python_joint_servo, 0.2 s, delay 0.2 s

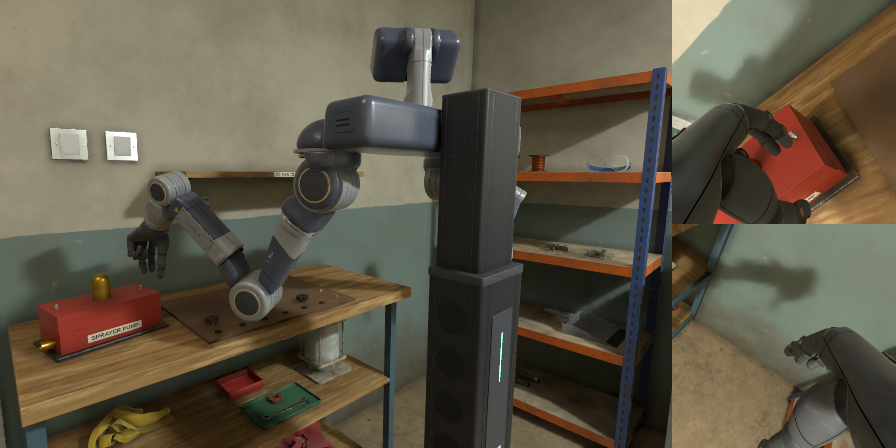R joints 95 50 -17 69 52 -104 -64, 231 -663 114, 0 0 -100, 100 0 0, 96, tips 15 -12 123, 21 106 124, 4 106 125, -13 107 122, -28 104 102. L joints 22 40 11 98 8 -101 -25, 513 403 159, 2 6 -100, -100 -9 -3, 54, tips 15 -12 125, 24 -81 125, 6 -82 126, -10 -40 66, -21 -39 59. Torso joints 575. Base. Camera -487 698 398, 74 -66 -13, -67 -74 0
right.servo_j([1.663, 0.872, -0.300, 1.206, 0.906, -1.818, -1.111])
right.gripper.move(0.096)
right.move_thumb(0.015, -0.012, 0.123)
right.move_index(0.021, 0.106, 0.124)
right.move_middle(0.004, 0.106, 0.125)
right.move_ring(-0.013, 0.107, 0.122)
right.move_little(-0.028, 0.104, 0.102)
left.servo_j([0.391, 0.691, 0.197, 1.709, 0.138, -1.763, -0.439])
left.gripper.move(0.054)
left.move_thumb(0.015, -0.012, 0.125)
left.move_index(0.024, -0.081, 0.125)
left.move_middle(0.006, -0.082, 0.126)
left.move_ring(-0.010, -0.040, 0.066)
left.move_little(-0.021, -0.039, 0.059)
torso.move(0.575)
base.move(0.000, 0.000, 0.000)

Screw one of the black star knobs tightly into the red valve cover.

left.servo_j([0.299, 0.412, 0.193, 1.905, 0.199, -1.708, -0.406])
left.move_ring(-0.010, -0.040, 0.067)
